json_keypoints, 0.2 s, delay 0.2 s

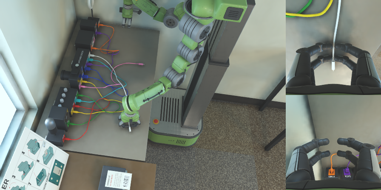R 444 -261 75, 0 0 -100, 0 100 0, 17, tips 18 -17 131, 18 17 130, -18 17 131, -18 -16 131. L 327 448 0, 2 -9 -100, -97 -25 0, 4, tips 18 11 131, 18 -9 130, -18 -10 131, -18 10 131. Base. Camera 272 1160 1337, 0 -57 -82, -99 -11 8
{"right": {"points": [443.5, -261.0, 194.9, 443.6, -279.7, 74.9, 443.7, -242.3, 74.9], "thumb": [18.1, -16.5, 130.5], "index": [18.4, 16.8, 130.3], "middle": [-18.4, 16.6, 130.6], "ring": [-18.4, -16.4, 130.5]}, "left": {"points": [324.3, 459.2, 119.5, 315.4, 445.5, 0.0, 338.6, 451.5, 0.0], "thumb": [18.5, 10.6, 131.0], "index": [18.4, -9.5, 130.2], "middle": [-18.4, -10.2, 130.7], "ring": [-18.4, 10.2, 130.7]}, "base": [0.0, 0.0, 0.000]}

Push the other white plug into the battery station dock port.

{"right": {"points": [443.4, -261.4, 194.9, 443.5, -280.1, 74.9, 443.6, -242.4, 75.0], "index": [18.4, 17.2, 130.3], "middle": [-18.4, 15.7, 130.6], "ring": [-18.4, -17.2, 130.0]}, "left": {"points": [333.2, 461.1, 117.3, 324.4, 447.4, -2.2, 347.6, 453.4, -2.2], "thumb": [18.5, 10.5, 131.0], "index": [18.4, -9.9, 130.7], "middle": [-18.4, -10.5, 130.3], "ring": [-18.4, 10.0, 131.2]}}
